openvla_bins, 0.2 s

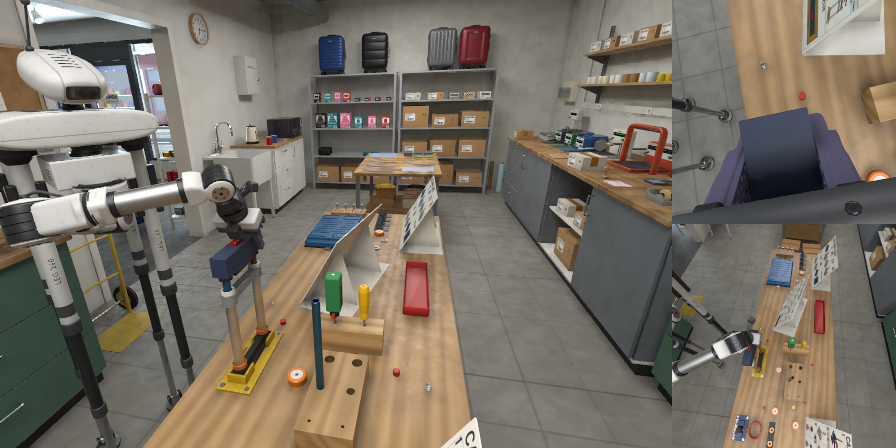R -223 52 929, 14 62 77, 98 4 -21, 40. Base. Camera 685, -3 -94 -35

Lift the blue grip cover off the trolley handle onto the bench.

128 125 127 128 128 128 0 128 128 128
